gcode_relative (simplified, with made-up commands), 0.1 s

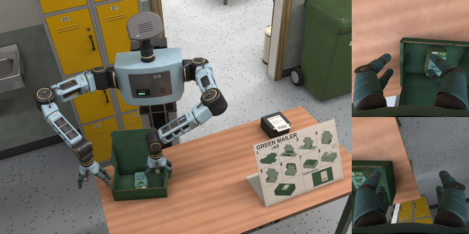R 446 -296 936, 0 0 -100, 1 -100 0, 112, tips 19 -66 131, 19 65 131, -19 66 131, -19 -66 131. L 426 3 925, 0 -1 -100, 4 -100 1, 77, tips 18 47 131, 19 -46 131, -19 -46 131, -19 46 131. Base. Camera 1525 137 2223, -76 -2 -65, 4 100 -8

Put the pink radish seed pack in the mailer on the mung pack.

T2 G91 G1 X-3.3 Y24.0 Z-0.2 A0.0 B0.1 C1.3 S79.6
